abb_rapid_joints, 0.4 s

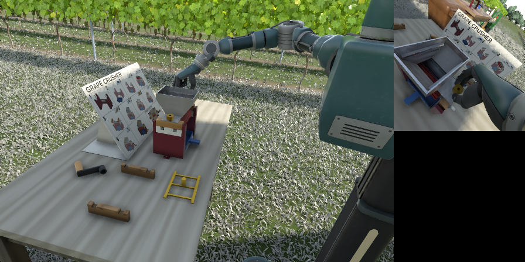R joints 99 53 -113 85 114 -39 -13, 618 -197 966, -9 13 -99, 81 58 1, 20, tips 15 28 124, 24 63 125, 6 64 125, -10 43 55, -22 42 51. Torso joints 716. Base. Camera 145 640 1325, 38 -79 -48, -88 -47 8
MoveAbsJ [98.8,53.2,-113.4,84.7,114.4,-38.8,-13.4], vmax, fine, tool0;
g_MoveTo 20.4;
Set_thumb [15.0,28.1,123.9];
Set_index [23.6,63.2,125.1];
Set_middle [5.9,63.8,125.3];
Set_ring [-10.1,43.3,55.5];
Set_little [-22.1,42.0,50.7];
Set_torso [716.3];
Set_base [0.0,0.0,0.0];

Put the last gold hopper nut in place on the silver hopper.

MoveAbsJ [97.6,53.0,-113.2,84.3,114.3,-38.1,-14.0], vmax, fine, tool0;
g_MoveTo 5.5;
Set_thumb [16.1,40.7,120.2];
Set_index [22.5,56.7,123.1];
Set_middle [6.4,57.1,122.6];
Set_ring [-10.0,42.9,55.7];
Set_little [-21.5,41.7,50.9];
